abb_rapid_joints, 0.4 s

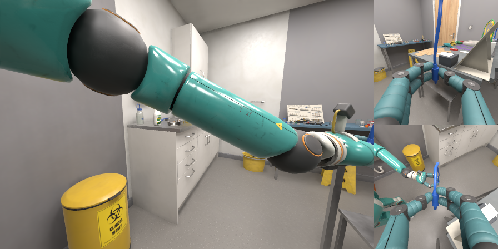R joints 122 108 -87 83 -44 85 -131, 433 -428 432, 45 54 -71, 77 -64 0, 6, tips 0 -14 144, 12 9 146, -12 11 146. L joints 97 10 -101 68 -46 -29 -127, 550 -297 158, 50 -86 -6, -86 -50 -8, 7, tips 0 12 144, 12 -12 146, -12 -13 146. Torso joints 479. Base. Camera 197 22 244, 96 24 -14, 24 -97 0
T_ROB_R: MoveAbsJ [122.4,108.2,-86.8,83.3,-43.5,84.5,-131.1], vmax, fine, tool0;
T_ROB_R: g_MoveTo 6.4;
T_ROB_R: Set_thumb [0.0,-13.6,144.0];
T_ROB_R: Set_index [11.5,8.7,145.8];
T_ROB_R: Set_middle [-11.5,10.9,145.8];
T_ROB_L: MoveAbsJ [97.3,9.6,-101.2,68.0,-46.0,-28.8,-127.1], vmax, fine, tool0;
T_ROB_L: g_MoveTo 7.3;
T_ROB_L: Set_thumb [0.0,12.0,144.1];
T_ROB_L: Set_index [11.5,-12.1,145.8];
T_ROB_L: Set_middle [-11.5,-12.6,146.3];
Set_torso [479.3];
Set_base [0.0,0.0,0.0];

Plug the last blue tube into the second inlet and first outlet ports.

T_ROB_R: MoveAbsJ [122.3,108.2,-86.8,83.3,-43.5,84.4,-131.2], vmax, fine, tool0;
T_ROB_R: g_MoveTo 0.0;
T_ROB_R: Set_thumb [0.0,11.6,129.9];
T_ROB_R: Set_index [11.5,-10.9,135.9];
T_ROB_R: Set_middle [-11.5,-9.5,136.1];
T_ROB_L: MoveAbsJ [97.3,9.6,-101.2,68.0,-46.1,-28.7,-127.0], vmax, fine, tool0;
T_ROB_L: g_MoveTo 0.0;
T_ROB_L: Set_thumb [0.0,-14.0,128.6];
T_ROB_L: Set_index [11.5,7.3,135.9];
T_ROB_L: Set_middle [-11.5,8.6,136.0];
Set_base [-115.5,-32.5,1.7];
